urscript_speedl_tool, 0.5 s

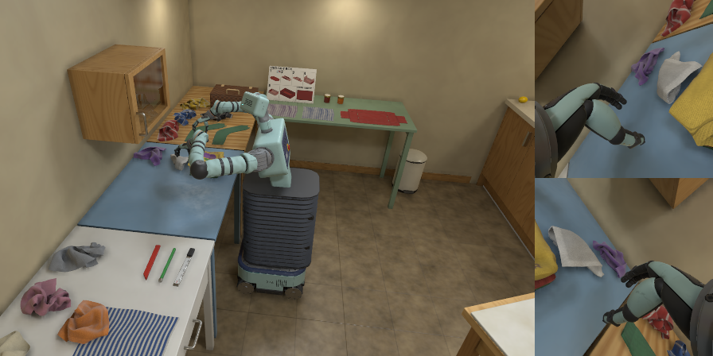R -382 1076 2229, -17 98 -3, -96 -18 -20, 60, tips 12 3 105, 18 75 105, 3 76 106. L -425 1075 1880, -16 99 7, 90 17 -39, 59, tips 13 -3 104, 18 -75 105, 4 -75 105. Base. Camera 1227, 3 54 84, 100 -5 0

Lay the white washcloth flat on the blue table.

speedl(in_tool([0.001, 0.006, 0.005, -0.06, 0.05, -0.13]), a=5) # right
rq_move(139) # right
set_thumb([0.002, 0.027, -0.002]) # right
set_index([0.000, -0.024, -0.002]) # right
set_middle([0.000, -0.017, -0.002]) # right
speedl(in_tool([-0.011, 0.006, -0.005, 0.00, 0.00, 0.00]), a=5) # left
rq_move(67) # left
set_thumb([0.000, 0.000, 0.000]) # left
set_index([0.000, 0.000, 0.000]) # left
set_middle([0.000, 0.000, 0.000]) # left
set_base([0.000, 0.000, 0.000])
